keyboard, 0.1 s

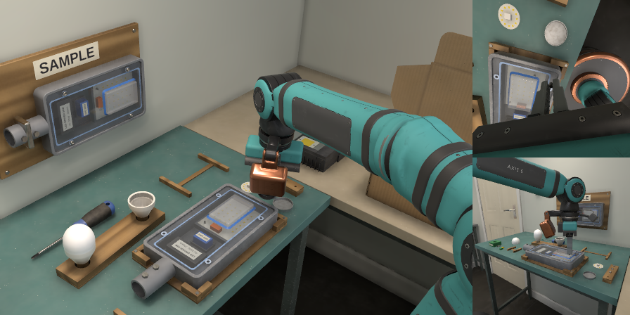R 104 656 868, 0 100 0, 98 0 -18, 8. Camera 751, 3 55 83, 100 -5 0

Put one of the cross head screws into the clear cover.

> a3 f6 s5 q5 x8
